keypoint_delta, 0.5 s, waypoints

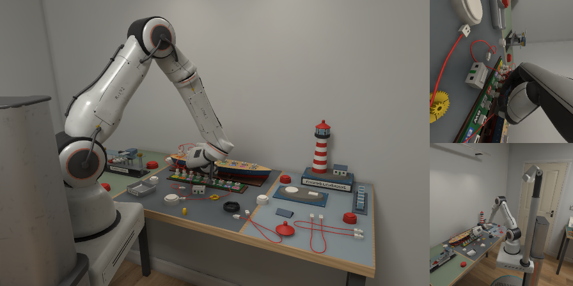R -42 491 1189, 30 68 67, -90 -4 44, 0, tips 24 54 155, 26 79 157, 9 62 104, -14 57 93, -30 56 84. Base. Camera 534, -1 29 96, 100 2 0

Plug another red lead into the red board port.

R500511500500499500500499500t503518490i504480489m500500491r500501492l500502493
